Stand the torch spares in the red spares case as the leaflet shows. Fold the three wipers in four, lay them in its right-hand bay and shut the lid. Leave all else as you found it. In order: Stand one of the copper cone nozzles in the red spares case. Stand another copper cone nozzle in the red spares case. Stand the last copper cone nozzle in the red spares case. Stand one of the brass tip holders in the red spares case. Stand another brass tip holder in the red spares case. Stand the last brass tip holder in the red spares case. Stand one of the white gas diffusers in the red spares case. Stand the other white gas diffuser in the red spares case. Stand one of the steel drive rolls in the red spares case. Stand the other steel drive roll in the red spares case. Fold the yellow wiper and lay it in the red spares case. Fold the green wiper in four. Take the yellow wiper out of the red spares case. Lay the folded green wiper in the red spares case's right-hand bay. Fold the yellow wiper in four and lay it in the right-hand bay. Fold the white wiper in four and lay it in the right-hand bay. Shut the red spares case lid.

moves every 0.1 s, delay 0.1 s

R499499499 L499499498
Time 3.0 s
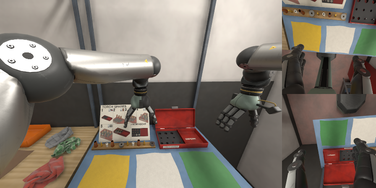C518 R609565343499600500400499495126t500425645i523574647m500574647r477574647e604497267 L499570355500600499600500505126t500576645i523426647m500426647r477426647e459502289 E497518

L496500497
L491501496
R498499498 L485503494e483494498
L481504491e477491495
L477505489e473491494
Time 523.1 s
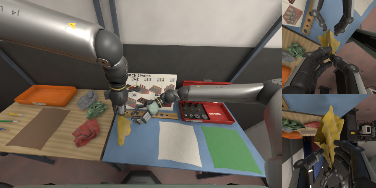C545 R490618323414538466536500407026t500477645i523521646m500521647r477521646e611556306 L475596317491600497537500407000t500510644i523499645m500493648r477504645e416495294 E500545

R492503496
R494502497
R495501498
hold
hold
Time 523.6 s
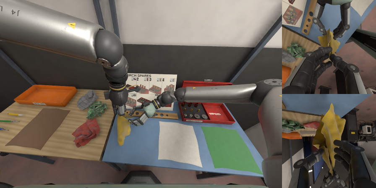C545 R486620322414538466536500407026t500477645i523521646m500521647r477521646e609557308 L475596317491600497537500407000t500510644i523499645m500493648r477504645e416495294 E500545

hold
hold
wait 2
Rt500502500i500498500m500497500r500497500
Rt500504500i500496500m500495500r500495500
Rm500495500
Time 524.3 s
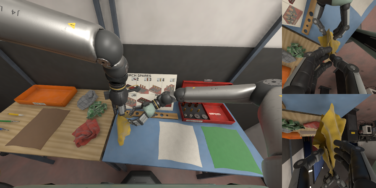C545 R486620322414538466536500407024t500478645i523520646m500520647r477520646e609557307 L475596317491600497537500407000t500510644i523499645m500493648r477504645e416495294 E500545

Rt500504500i500496500m500495500r500495500
Rt500504500i500496500m500494500r500495500
Rt500504500i500496500m500495500r500495500
Rt500504500i500496500m500494500r500495500
Rt500504500i500495500m500494500r500495500
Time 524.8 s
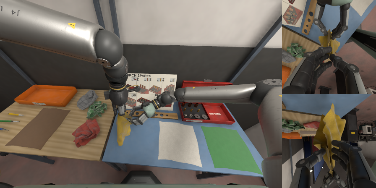C545 R486620322414538466536500407011t500483645i523515646m500512647r477512647e609557307 L475596317491600497537500407000t500510644i523499645m500493648r477504645e416495294 E500545

Rt500504500m500494500r500495500
Rt500504500i500495500m500494500r500495500
Rt500504500i500495500m500494500r500495500
Rt500504500i500495500m500494499r500495500
Rt500505500i500495500m500494499r500495500
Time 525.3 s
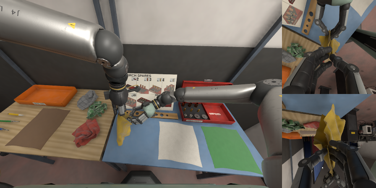C545 R486620322414538466536500407000t500487645i523508647m500506648r477506647e609557307 L475596317491600497537500407000t500510644i523499645m500493648r477504645e416495294 E500545

Rt500506500i500495500r500495500
Rt500501499i500495500m500497499
Rt500503499i500497500m500495498r500499500
Rt500507497i500498499m500492497r500498499
Rt500511495i500498498m500491496r500496498
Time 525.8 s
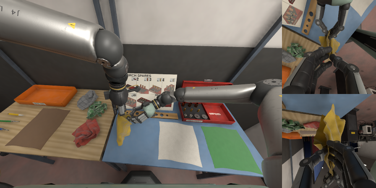C545 R486620322414538466536500407000t500488646i523502646m500506648r477501647e609557307 L475596317491600497537500407000t500510644i523499645m500493648r477504645e416495294 E500545

Rt500514495i500497498m500490496r500495498
Rr500496498
Rt500513494
hold
Rm500488495
hold
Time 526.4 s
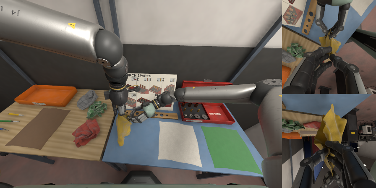C545 R486620322414538466536500407000t500489646i523499645m500507649r477498645e609557307 L475596317491600497537500407000t500510644i523499645m500493648r477504645e416495294 E500545

hold
Rt500512495
hold
hold
hold
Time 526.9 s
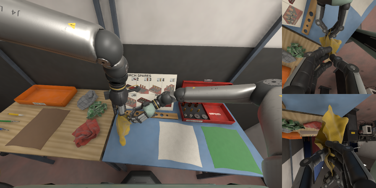C545 R486620322414538466536500407000t500489646i523499645m500507649r477498645e609557307 L475596317491600497537500407000t500510644i523499645m500493648r477504645e416495294 E500545

hold
hold
hold
hold
hold
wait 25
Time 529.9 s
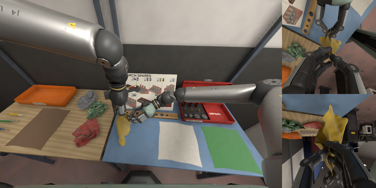C545 R486620322414538466536500407000t500490646i523499645m500507649r477498645e609557307 L475596317491600497537500407000t500510644i523499645m500493648r477504645e416495294 E500545

hold
hold
R499498499 L499499498500498500500
R500496498501501499500 L497500498500495500500
R500493498501501498500 L496501498500493500500
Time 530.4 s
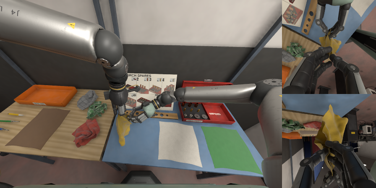C545 R486619322414538467536500407000t500490646i523499645m500507649r477498645e609556307 L475596317491600496540500408000t500510644i523499645m500493648r477504645e416495294 E500545

R500491498501502497500 L495501497500491500500
R500489499502502496500 L494501497499488500500
R500487498502502495500 L494501497499486500500
R500487499501502495500 L493502497500486501500
R500487498501502495500 L493502497500486501500
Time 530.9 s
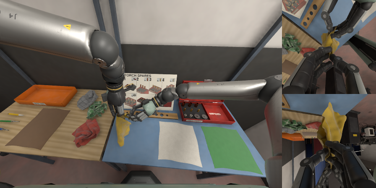C545 R486613322416545471532500405000t500490646i523499645m500508649r477497645e611550306 L472597316492599493559499420000t500510644i523499645m500493648r477504645e413498294 E500545

R501487498502502495500 L493502497499485501500
R501486498502502495500 L493502497499485501500e495503500
R500487498502502495500e498483499 L493502497500486500500
R500487498501502495500 L494501497500486500500
R500487498501502495500 L493501497499486501500
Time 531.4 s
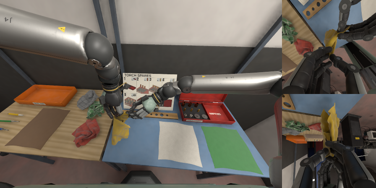C545 R487607322419554476528500404000t500490646i523499645m500508649r477496645e611542305 L468598315493599490579499439000t500510644i523499645m500493648r477504645e408500294 E500545

R500487498502502495500 L493502497499486501500
R500489498502502496500 L495502497500487501500
R500490498501502496500 L495501497500489500500
R500492499 L496500498500492500500
R499494498501500498500 L497500498500495500500
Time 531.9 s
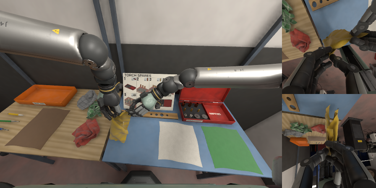C545 R487601321423560480525500403000t500490645i523499645m500508649r477496645e611536304 L465599314495599488591500458000t500510644i523499645m500493648r477504645e405502294 E500545

hold
R500499499 L500500499500499500500
hold
hold
hold
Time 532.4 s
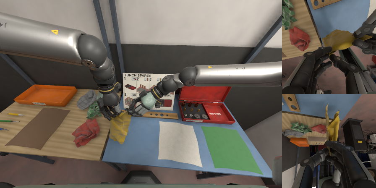C545 R487601321424561480525501403000t500491645i523499645m500508649r477496645e611535304 L465599314495599487592499460000t500510644i523499645m500493648r477504645e404502294 E500545

hold
hold
hold
hold
Lt500498499i500497500m500504498r500496501
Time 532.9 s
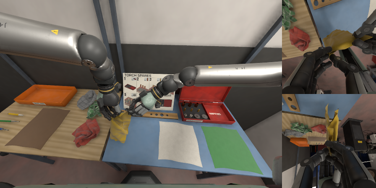C545 R487601321424561480525501403000t500491645i523499645m500508649r477496645e611535304 L465599314495599487592499460000t500510644i523499645m500493648r477504645e404502294 E500545

Lt500507500i500487501m500494499r500484502
Lt500515501i500484501m500485499r500479502
Lt500516501i500480501m500484499r500475501
Lt500513501i500484501m500486500
Lr500489500
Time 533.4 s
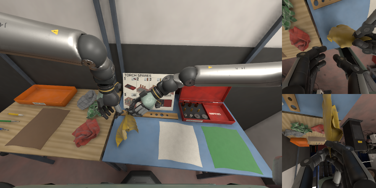C545 R487601321424561480525501403000t500491645i523499645m500508649r477496645e611535304 L465599314495599487592499460027t500524645i523480647m500479647r477480646e404502294 E500545

Li500495500
hold
hold
hold
hold
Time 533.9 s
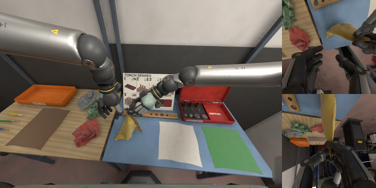C545 R487601321423561480525501403000t500491645i523499645m500508649r477496645e611535304 L465599314495599487592499460035t500527645i523475647m500475647r477475646e404502294 E500545

hold
hold
hold
R500498499 L499498498500499500500
R500498499500501500500 L497496498499497501500
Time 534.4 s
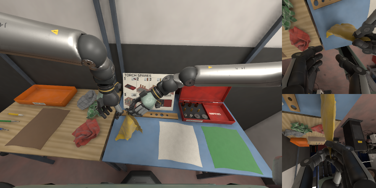C545 R487601321424561480525501403000t500491645i523499645m500508649r477496645e611535304 L465599314495599487592499461035t500527645i523475647m500475647r477475646e404502294 E500545

R500497499 L496494498499496501500
R501497498500500499500 L496494499499495500500
R501497498 L495493499499493500500
R500496499500501499500 L493493499499492501500
R500495499500501499500 L491495499498491501500
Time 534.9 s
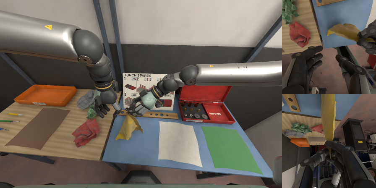C545 R488599321424562481524500403000t500491645i523499645m500508649r477496645e611534303 L462596314496599484596500471035t500527645i523475647m500475647r477475646e402502292 E500545

R501495499501501498500 L491497499497490500500
R501495499 L493498499496490500500
R500494499500500498500 L494500499496489500500e496503500
R501494499500501498500 L494501499495487499500e494505500
R501493499 L493501499494487499500
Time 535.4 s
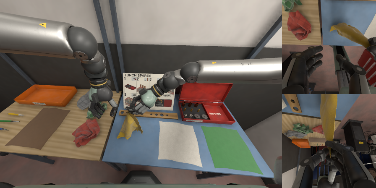C545 R488597321426565483523500403000t500491645i523499645m500508649r477496645e611531303 L458595314500597476600498492035t500527645i523475647m500475647r477475647e398504291 E500545

R501493498500501499500 L492503499494486499500
R501493498500501498500 L492503500495486499500
R501493499 L492503500495486499500
R501493499501501498500 L492503499495486499500
R502493499501501498500 L492503499494486499500
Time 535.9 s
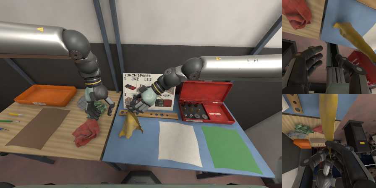C545 R489593321427567485521500402000t500491645i523499645m500508649r477496645e611529301 L454597314510594467598496519035t500527645i523475647m500475647r477475647e391510290 E500545

R501493498500502498500 L492503499494487499500
R501494498500502498500 L492504499495487499500
R501493498500501498500 L492504499495486499500
R501493499500502498500 L492504499494486499500
R502493499 L493504500494486499500
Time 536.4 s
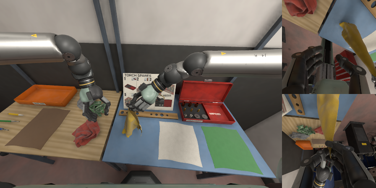C545 R490590321430570487517499401000t500491645i523499645m500508649r477496645e611526300 L450599314521590461590498545035t500527645i523475647m500475647r477475646e384517288 E500545

R502493499501501499500 L494505500495486499500
R502493499501502498500 L495507500495487498500
R501493498e498492498 L496508500496487497500e488513494
R501494498500501499500 L497510500496487495500e485515491
R502494498500502498500 L498512500496487494500
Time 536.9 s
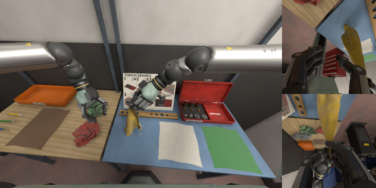C545 R490587321431572490515500401000t500491645i523499645m500508649r477496645e611522299 L448604314536584460575499566035t500527645i523475647m500475647r477475647e377524284 E500545

R502493498500502498500 L499513501496487493500
R501493498500502498500 L501514501497487493500
R501493498501502498500 L501515501497487494500
R501493498501502498500 L501515501496487494500
R502493497500502498500 L501514501496486494500
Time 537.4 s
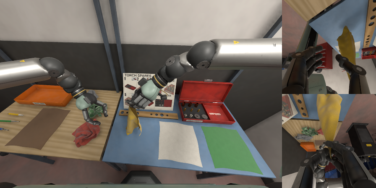C545 R491584321434574493510500401000t500491645i523499645m500508649r477496645e611519298 L448612316556576465556496583035t500527645i523475647m500475647r477475647e368536278 E500545

R501493497500502498500 L502514501497486494500
R501493497500502498500 L502514501497487493500
R501494497500502498500 L501513501497488494500
R501494497500502499500 L501512501497489495500
R501495497500502499500 L502511500497490495500
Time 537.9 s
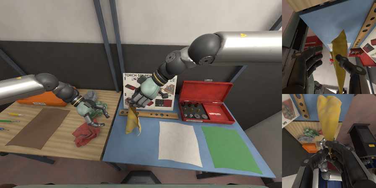C545 R491581320436577495507499400000t500491645i523499645m500508649r477496645e610516297 L449619317571566476535497594035t500527645i523475647m500475647r477475647e363546270 E500545

R501495497500502499500 L501511500498490495500
R501496496501502498500 L501509500498491496500
R501497496 L501507500498493496500
R500497497500501499500 L501506500498494497500
R501497499 L502506500499495498500
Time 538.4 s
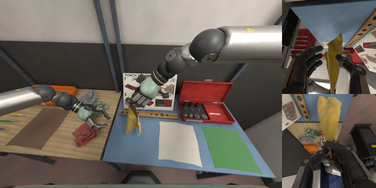C545 R491579319438578498503500400000t500491645i523499645m500508649r477496645e609514296 L449624318579559484520500598035t500527645i523475647m500475647r477475647e360551264 E500545

R501497499500501500500 L502504499499496498500
L501503499499497498500
R501498498 L501501499500498499500
hold
hold
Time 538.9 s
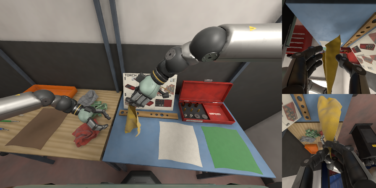C545 R491578319438578498502500400000t500491645i523499645m500508649r477496645e609514296 L450626319581557488515500599035t500527645i523475647m500475647r477475647e360553262 E500545

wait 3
R503500498 L502499498
L503499498
R502499499
hold
R501499499500500499500
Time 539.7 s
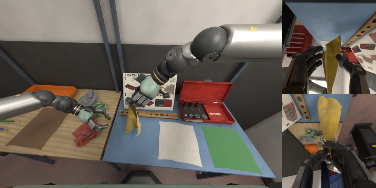C545 R492578319438578498502500400000t500491645i523499645m500508649r477496645e609514296 L450626318581557488515500599035t500527645i523475647m500475647r477475647e360553262 E500545

hold
hold
L501499499
hold
hold
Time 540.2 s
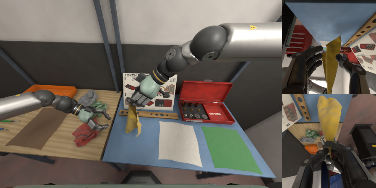C545 R492578319439579498502500400000t500491645i523499645m500508649r477496645e609513296 L450626318581557487515500599035t500527645i523475647m500475647r477475647e360553262 E500545

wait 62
R501499499500501500500
R501499499500503500500 L502499499
R502499499500504499500 L503499498500499500500
R502499499499504498500 L503498497500499499500
R501499498499505498500 L504498497500499499500
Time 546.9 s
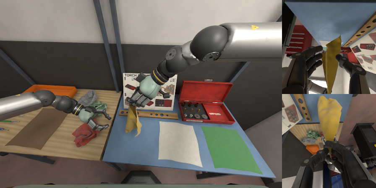C545 R492578319440580501498499400000t500491645i523499645m500508649r477496645e608513295 L451626318581557488514500599035t500527645i523475647m500475647r477475647e359553262 E500545

R501499498499506498500e496493498 L504499498500498499500
R502499499499507498500 L505499498500498499500
R502499499499508497500 L505498497500498498500
R502499499498509496500 L506498496
R501499499498510496500 L506499496500498498500
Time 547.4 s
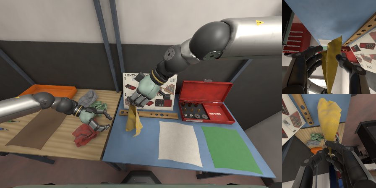C545 R492578319444583506485497401000t500491645i523499645m500508649r477496645e606509295 L453625317583555490511500599035t500527645i523475647m500475647r477475647e359554260 E500545

R501499499498510497500 L506499497500498498500
R502499499498510497500 L506498497500498498500
R503499499498510496500 L507498496500498498500
R502499499498510496500 L507498496500498498500
R501499499499510496500 L506498496500498498500
